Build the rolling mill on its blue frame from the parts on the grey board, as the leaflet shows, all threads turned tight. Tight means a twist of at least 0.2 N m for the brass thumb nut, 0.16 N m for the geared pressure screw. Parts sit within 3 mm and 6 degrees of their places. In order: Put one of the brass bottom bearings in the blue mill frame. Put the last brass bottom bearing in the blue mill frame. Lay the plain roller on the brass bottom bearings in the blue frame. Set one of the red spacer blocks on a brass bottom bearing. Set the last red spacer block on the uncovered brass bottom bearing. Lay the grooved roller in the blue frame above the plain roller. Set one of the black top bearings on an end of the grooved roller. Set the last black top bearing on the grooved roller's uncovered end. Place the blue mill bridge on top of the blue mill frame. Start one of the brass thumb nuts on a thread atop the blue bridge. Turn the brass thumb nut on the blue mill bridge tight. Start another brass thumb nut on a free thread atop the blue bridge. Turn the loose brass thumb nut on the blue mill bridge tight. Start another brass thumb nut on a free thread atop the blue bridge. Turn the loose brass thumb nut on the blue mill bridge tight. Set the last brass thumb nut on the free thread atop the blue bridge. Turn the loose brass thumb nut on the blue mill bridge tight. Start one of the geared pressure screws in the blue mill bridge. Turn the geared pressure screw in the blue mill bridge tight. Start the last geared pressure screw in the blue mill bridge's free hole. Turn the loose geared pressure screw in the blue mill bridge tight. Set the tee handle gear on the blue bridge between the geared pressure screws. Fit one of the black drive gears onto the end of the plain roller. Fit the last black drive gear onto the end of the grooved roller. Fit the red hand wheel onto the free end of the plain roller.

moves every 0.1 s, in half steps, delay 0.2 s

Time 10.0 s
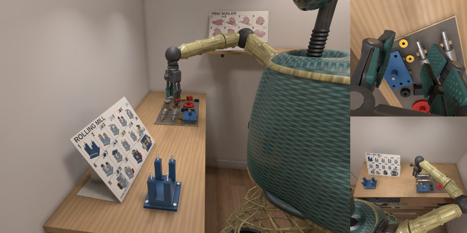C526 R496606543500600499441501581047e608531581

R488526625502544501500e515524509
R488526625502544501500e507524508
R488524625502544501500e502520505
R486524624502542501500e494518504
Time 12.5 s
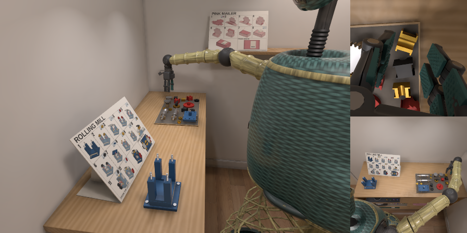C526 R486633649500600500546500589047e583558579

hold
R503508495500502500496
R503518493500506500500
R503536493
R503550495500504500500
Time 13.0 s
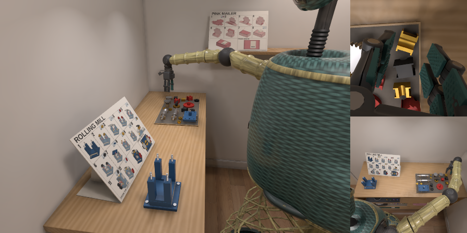C526 R486635648500600500548500588043e584558579

R502554496
R501548498
R499532497
R499520497
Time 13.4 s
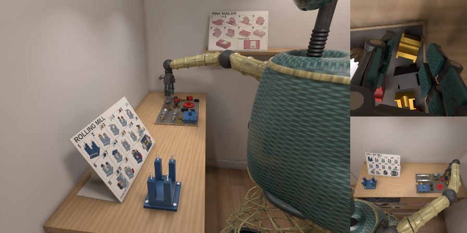C526 R487646647500600500550500587043e583563579

R500508500
hold
hold
R499498497500500500477
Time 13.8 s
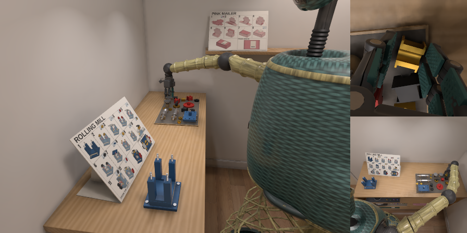C526 R487649647500600500550500587043e583565579

hold
hold
hold
R500498500
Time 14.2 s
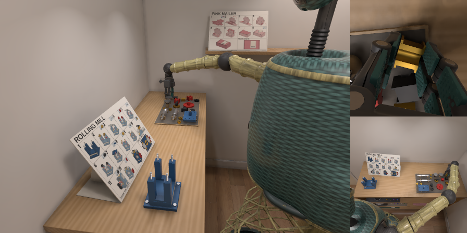C526 R487649647500600500550500587030e583565579

hold
hold
hold
R501484498
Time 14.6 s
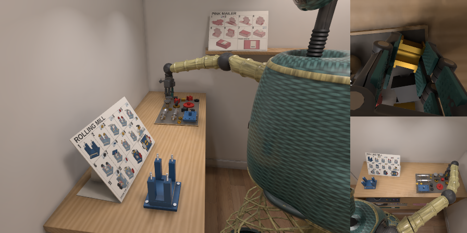C526 R487649647500600500550500587031e583565579

R499466497
R500438496
R500420491
R500426476
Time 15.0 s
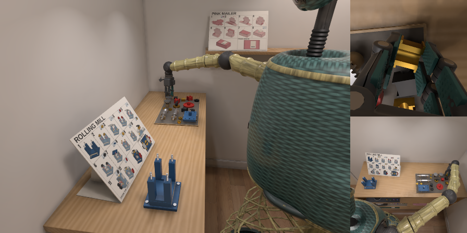C526 R487640647500600500550500587031e584561579

R500446458
R499466431498498499500
R499478409498496499500
R498484386500496500500
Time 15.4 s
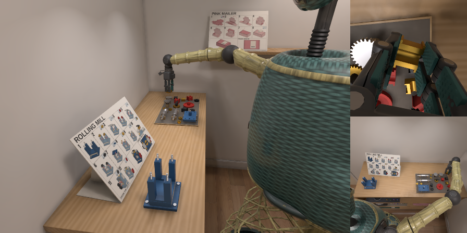C526 R487630638500600500549500587031e591552581

R498484373498496499500
R498482369498494499500
R497482370498494499500
R499484371497494501500
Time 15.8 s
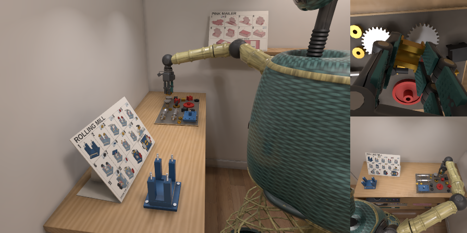C526 R487626612500600501546499589031e601544583

R498484369497494501500
R496484368498494499500
R496484368498494499500e494484495
R496484368498494499500
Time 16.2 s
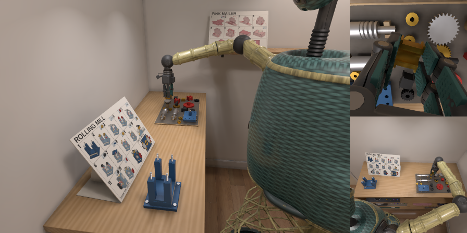C526 R487623581500600501541499591031e605538582

R497484370498494499500
R497484370498494499500
R498486369498494499500
R499486367498494499500
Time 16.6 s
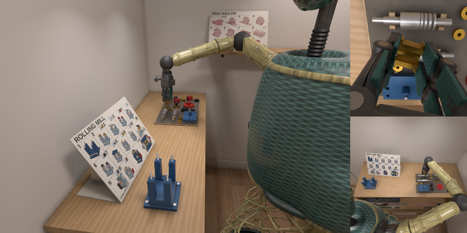C526 R486620556500600501538499593031e601533580

R498486369498494499500e459484483
R495486369498494499500
R497486370498496499500
R497486370497496501500
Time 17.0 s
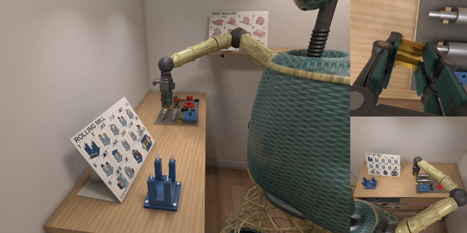C526 R486617528500600501534499594031e592528576

R498486369497494501500
R498486369498494499500
R497488370498494499500e430480456
R495488369500494500500e429484453
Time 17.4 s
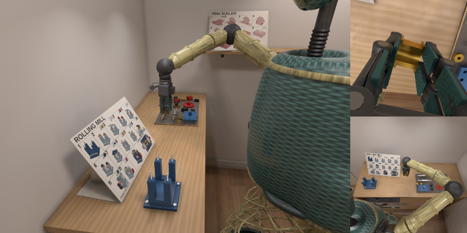C526 R486614499500600500530500595031e579522568

R497488370500494500500
R497486370498494499500
R498488369498494499500
R498488369497494501500
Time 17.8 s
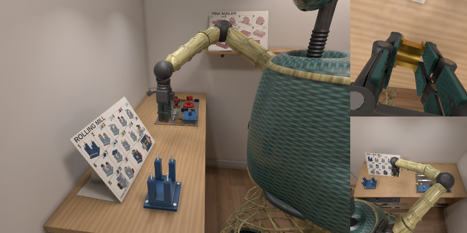C526 R486611467501600500525499597031e563517556

R499488371499494502500
R499488371500494500500e427488421
R499490371498494499500
R497490370497494501500
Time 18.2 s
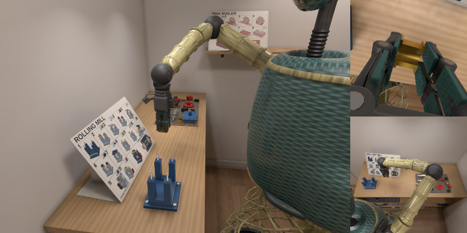C526 R486609442500600501521499598031e547513539

R498488373499494502500
R499490371500494500500
R499492371498494499500
R499494371
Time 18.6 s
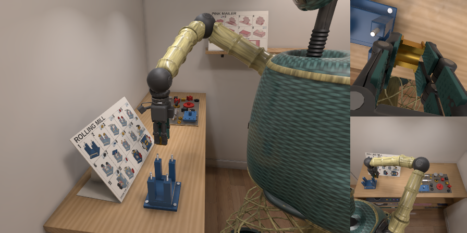C526 R486607410500600501516499599031e533510518

R499496376499496502500
R498498393
R499500413
R499506446
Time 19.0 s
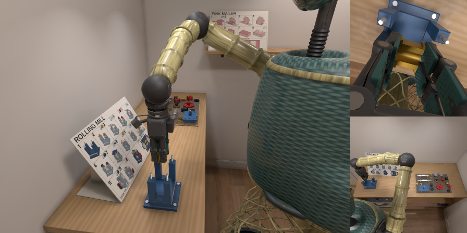C526 R486607385500600501514499599031e523510495

R499510475
R499508493
hold
hold
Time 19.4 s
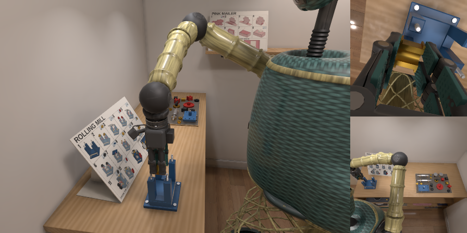C526 R486609379500600500514500599031e520511488

hold
hold
hold
R499500502
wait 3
R500508504
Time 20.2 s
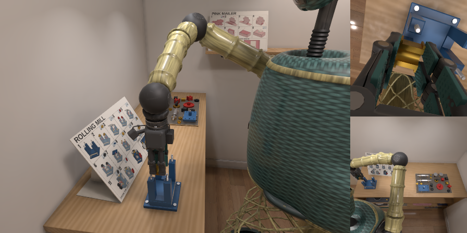C526 R485609380500600500514500599031e520511488

R499520506
R497532505e489524504
R499538502e488526501
R502534501e490518498
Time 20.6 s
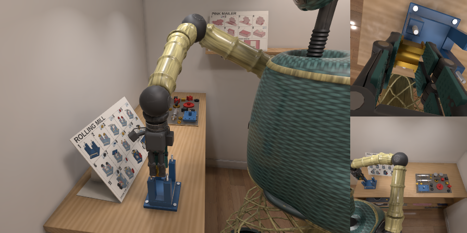C526 R485614381500600500514500599031e519514489

R502524501e495510497
R500518500e495508497
R500522500e495508496
R500534500
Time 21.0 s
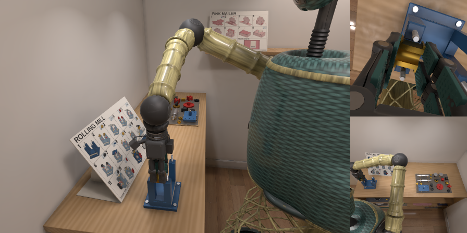C526 R485620381500600500514500599031e517517488

R500548500
R500554500
R500556500
R500550500
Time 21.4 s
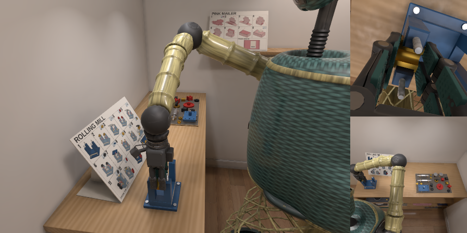C526 R485631381500600500514500599031e515521486

R500542500
R500530500
R500516500500500500500
R500506500
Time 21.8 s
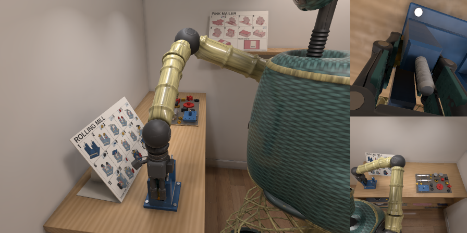C526 R485639381500600500514500599031e513526485

hold
hold
R500502500500500500510
hold
hold
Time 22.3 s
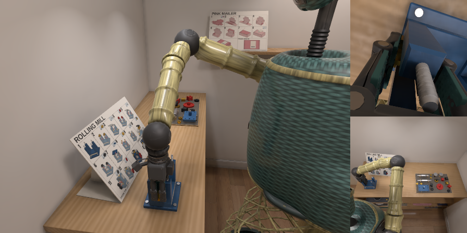C526 R485640381500600500514500599031e513526485

hold
hold
hold
R502486501
R500470500
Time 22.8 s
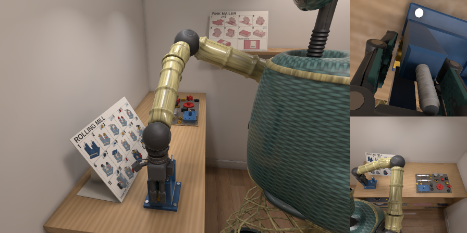C526 R485640381500600500514500599041e513526485

R500444500
R500422500
R503406499
R502402501501500498508
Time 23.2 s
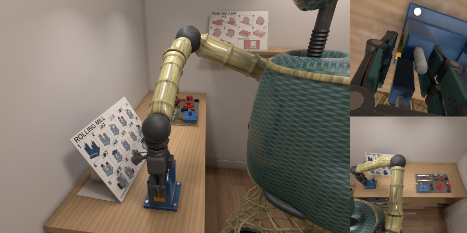C526 R485626381500600500514500599041e516521487

R502412505
R501430516
R504460539
R507486565
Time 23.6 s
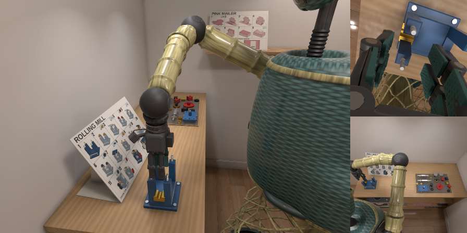C526 R486608384500600500514500599049e521512491

R511502594
R513508612
R516508620
R515508622500500500500
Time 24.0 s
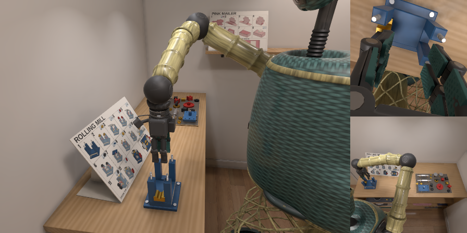C526 R488608402500600500514500599049e528510508

R515508622
R515510622
R515510622e566516595
R514510624e571520593
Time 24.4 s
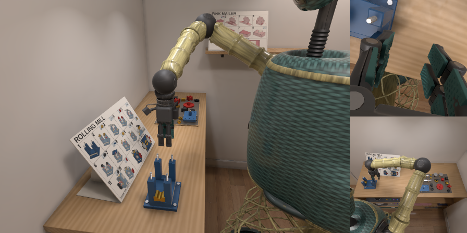C526 R491611432500600500514501599049e541511531

R515510622
R515510622
R513510621
R516510620501498498500
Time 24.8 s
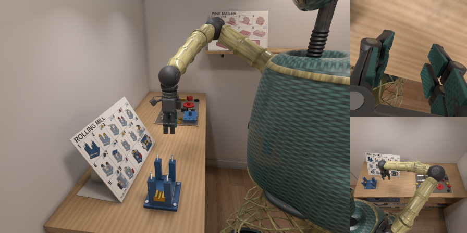C526 R494613456500600499514501599049e558515551

R515510622e585526569
R513510621502500501500e585528563
R513512621e584528555
R515512622
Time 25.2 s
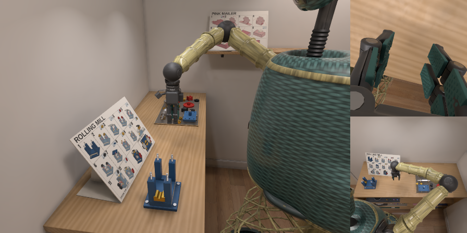C526 R498615487500600499513501599049e578521566

R515512622
R515512622
R513510621
R513512621e571526527
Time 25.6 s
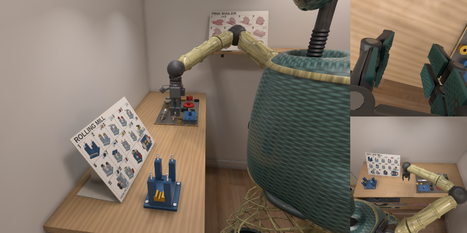C526 R501618514500600499513501599049e597527577

R513512621e568530525
R514514620e565528522
R513514621e554528517
R513514621503498499500
